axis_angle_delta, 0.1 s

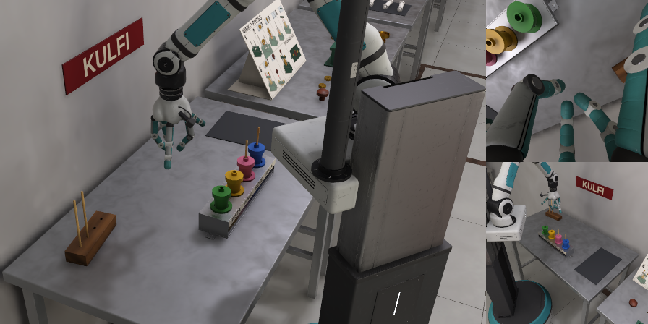R 364 399 246, 1 -2 -100, 72 70 -1, 20, tips 0 -18 147, 111 -36 131, 11 15 147, -10 14 146, -113 -36 130. Base. Camera -965 883 1123, 74 -39 -55, -44 -90 4

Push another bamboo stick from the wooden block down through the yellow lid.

position: -0.6 5.3 0.3; rotation: 0.97 0.16 0.16 0.4; gripper: 2.0; thumb: 0.0 0.1 0.0; index: 0.2 -0.1 -0.2; middle: 0.0 0.0 0.0; ring: 0.0 0.0 0.0; little: -0.2 0.0 -0.2
base: 0.0 0.0 0.0
